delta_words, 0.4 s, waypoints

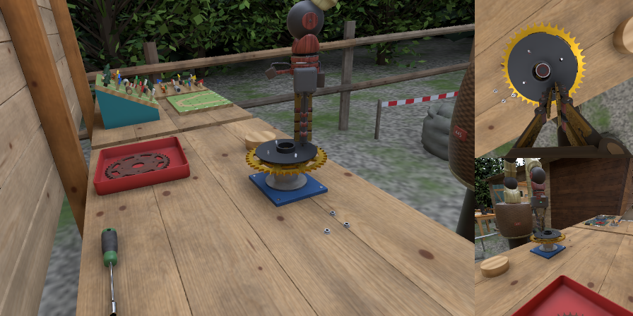R 149 300 772, -1 100 0, 13 0 99, 7. Base. Camera 435, -3 41 91, 100 8 0

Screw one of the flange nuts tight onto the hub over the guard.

R left 2 tipaway 0 close 1
